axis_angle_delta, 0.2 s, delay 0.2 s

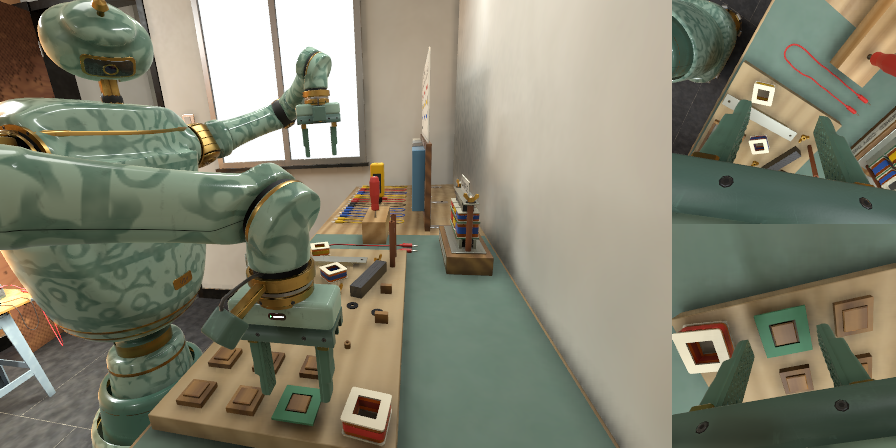R 533 -280 65, 0 1 -100, -100 -1 0, 60. L 419 291 286, 1 0 -100, 93 37 1, 60. Base. Camera 665 -562 348, -24 93 -29, 97 23 -7

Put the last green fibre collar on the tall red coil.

right position: -0.1 0.0 -2.0; rotation: -0.05 -0.05 -1.00 0.2
left position: 0.0 0.0 0.0
base: 0.0 0.0 0.0
